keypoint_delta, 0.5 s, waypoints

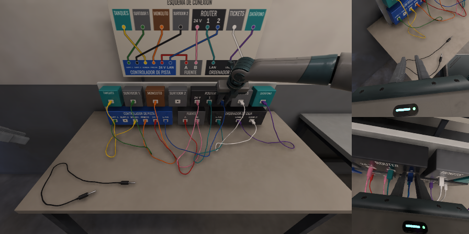R 245 389 672, 0 83 56, 100 0 0, 30. L -527 352 361, 33 82 46, 81 0 -59, 30. Base. Head 0 36. Camera 589, 0 59 81, 100 0 0

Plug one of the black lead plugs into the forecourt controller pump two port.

R525468438494499498493499504 L628549505522500446551500473 B500500499
